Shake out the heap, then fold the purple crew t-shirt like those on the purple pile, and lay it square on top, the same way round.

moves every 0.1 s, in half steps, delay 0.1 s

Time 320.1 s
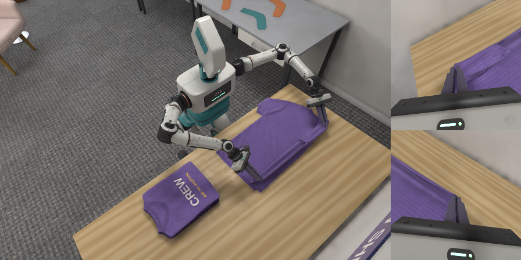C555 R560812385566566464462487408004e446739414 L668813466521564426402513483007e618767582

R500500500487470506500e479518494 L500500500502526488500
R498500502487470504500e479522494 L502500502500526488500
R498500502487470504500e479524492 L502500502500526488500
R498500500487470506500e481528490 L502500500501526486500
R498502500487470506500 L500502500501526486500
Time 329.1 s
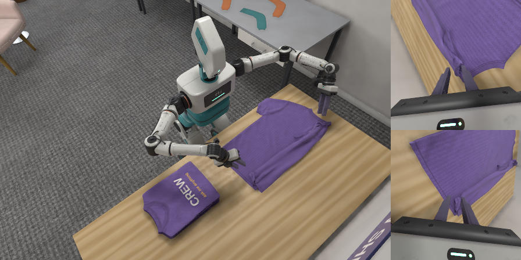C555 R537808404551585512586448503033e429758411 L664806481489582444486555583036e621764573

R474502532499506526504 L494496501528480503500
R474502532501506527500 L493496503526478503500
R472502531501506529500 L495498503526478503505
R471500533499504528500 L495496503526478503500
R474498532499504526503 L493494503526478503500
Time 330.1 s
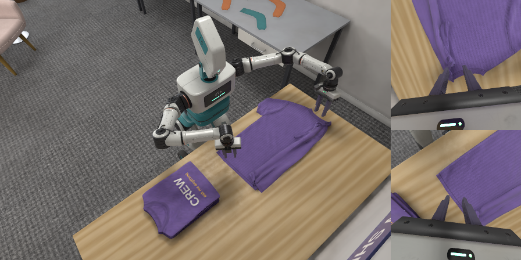C555 R524808419511599508599489495040e441745412 L661804483498598480454516587044e621754556

hold
hold
L503508493500498498500
L505516483501494496503
L507524475503490494500
L508530471505486493500
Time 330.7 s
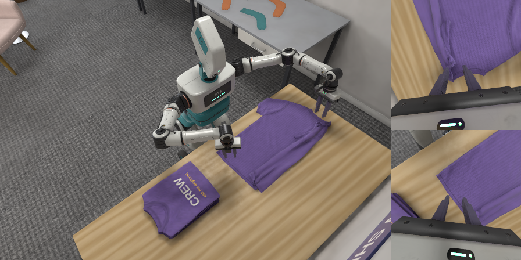C555 R524808419512599508599489495040e441745412 L662805481499598481452516586044e621754555

L508536471506482491500
L507540475506484491500
L505544483503488493500
L502546488503490494500
L501546494
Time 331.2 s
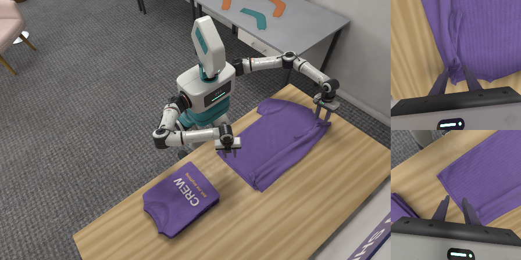C555 R524808419512599508599489495040e441745412 L663816474508599486442516580047e621756548

L499546496
L500538498
L500528500
hold
L500504500
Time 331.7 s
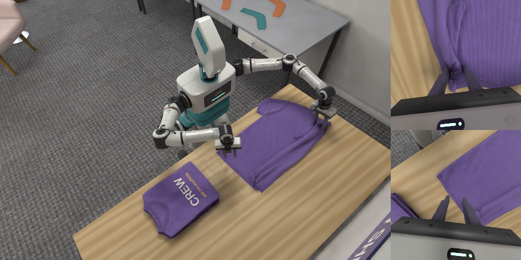C555 R524808419512599508599489495040e441745412 L663826473510599487441516579047e621760548

L500500500
hold
L500500500500500500491
L500496500
L500494500
hold
L500498500500500500491
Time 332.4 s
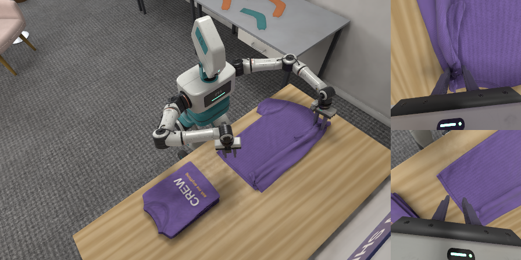C555 R524808419512599508599489495040e441745412 L663826473510599487441516579038e621760548

hold
L500500500500500500491
hold
L500500500500500500495
hold
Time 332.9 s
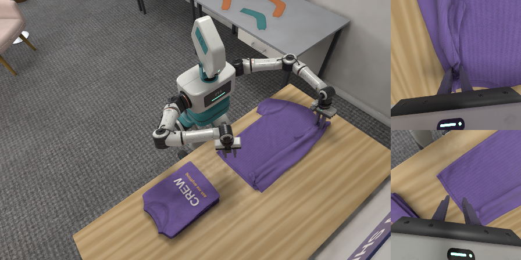C555 R524808419512599508599489495040e441745412 L663826473510599487441516579015e621760548

L500500500500500500493
hold
L500502500500500500497
hold
hold
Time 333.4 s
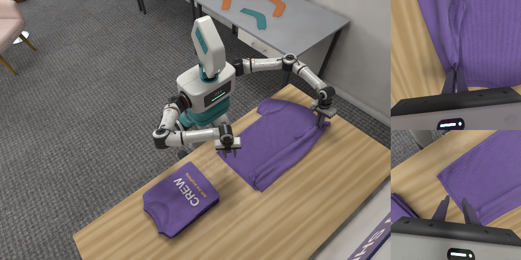C555 R524808419512599508599489495040e441745412 L663826473510599487441516579006e621760548

hold
L500502502500500500497
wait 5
L502492498
L504482499498500500500
L507468497496500497500
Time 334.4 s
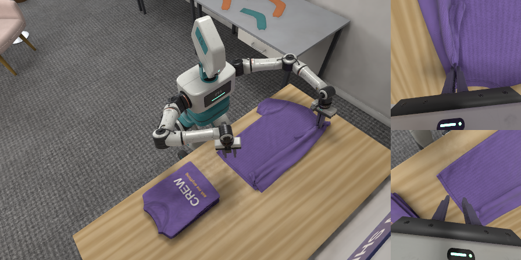C555 R524808419512599508599489495040e441745412 L664824473510599487441517579006e621760548

L511460496494500497500
L516458491493500495500
L521464488493498495500
L528472481491498492500
L535480476488500490500
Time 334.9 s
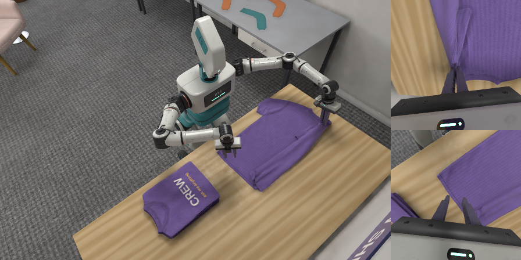C555 R524808419512599508599489495040e441745412 L668814470514597481441524577006e621757547

L538486473488500490500
L536488472487500491500
L536492470487500491500
L538496471488500490500
L536504470488500490500
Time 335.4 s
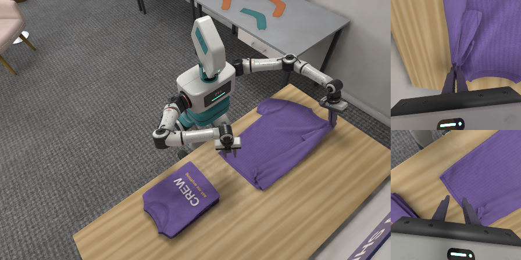C555 R524808419512599508599489495040e441745412 L677812463521593471443536574006e620757544

L532510470488500490500
L530518473488500490500
L527524475489500492500
L522520480491500494500
L513516486493500495500
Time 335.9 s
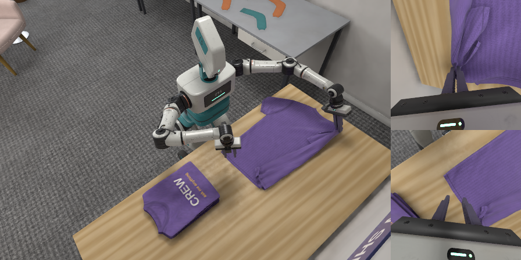C555 R524808419512599508599489495040e441745412 L685816456528588462447547570006e620761541

L507508493
hold
hold
hold
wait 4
L497498506498500498500
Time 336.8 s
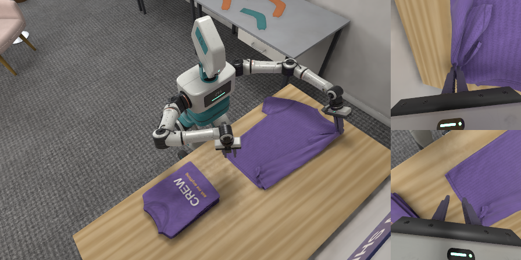C555 R524808419512599508599489495040e441745412 L687817455530587460447550569006e620763541

L494498511496500497500
L491498517494500497500
L488500522494500497500
L485502524494500497500e504492554
L483502523494500497500e503492549
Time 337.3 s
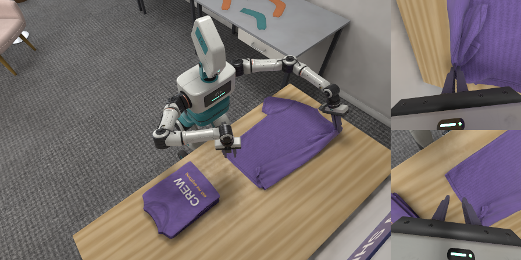C555 R524808419512599508599489495040e441745412 L685817458532585458449553568006e622763549

L484508521496500497500e502500541
L488516518e503512529
L491522515498500500500e502510523
L491524513
L494522509
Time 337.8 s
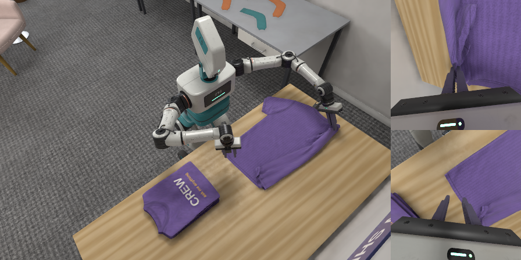C555 R524808419512599508599489495040e441745412 L681821464534583455450556566006e622764561

L497516506
L498510502
hold
L500500500
hold
